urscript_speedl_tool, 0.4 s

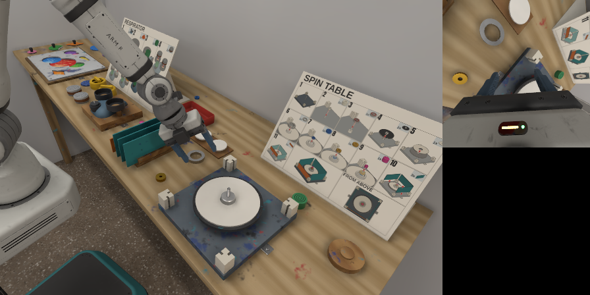R -45 497 621, 45 89 6, 89 -46 4, 78. Base. Camera 1443, 2 61 79, 100 -4 0

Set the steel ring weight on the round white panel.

speedl(in_tool([0.107, -0.016, 0.032, 0.51, -0.15, 0.42]), a=5)
rq_move(75)
set_base([0.000, 0.000, 0.000])
